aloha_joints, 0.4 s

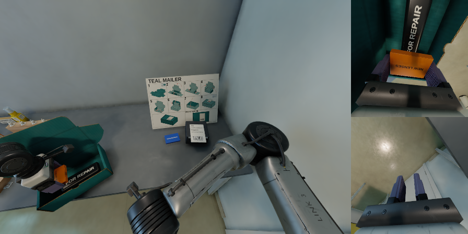R joints 88 6 -87 132 90 -94 66, 250 40 898, 0 0 -100, 86 -50 0, 22. L joints 107 87 -113 118 88 -84 -22, 381 466 858, 0 0 -100, -80 -61 0, 78. Torso joints 205. Head 0 47. Camera 240 0 1354, 68 0 -73, 0 -100 0
[1.859, 1.523, -1.966, 2.068, 1.534, -1.474, -0.376, 0.83, 1.535, 0.099, -1.518, 2.301, 1.578, -1.636, 1.157, 0.24, 0.205, -0.001, 0.821]

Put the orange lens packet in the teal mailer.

[1.762, 1.502, -2.010, 2.048, 1.469, -1.347, -0.365, 0.82, 1.535, 0.099, -1.518, 2.301, 1.578, -1.636, 1.157, 0.24, 0.205, 0.002, 0.821]
